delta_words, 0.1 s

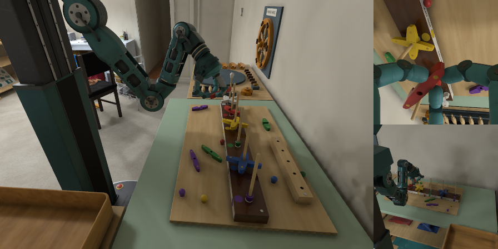R 100 296 707, 28 96 8, -61 11 78, 19, tips 0 -19 136, 14 8 136, -15 9 136. Base. Camera 476, -1 51 86, 100 1 0

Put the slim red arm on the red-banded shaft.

R right 33 up 12 away 43 tipaway 1 ccw 6 tipleft 2 close 15t500502499i500498500m501497499 B500500500
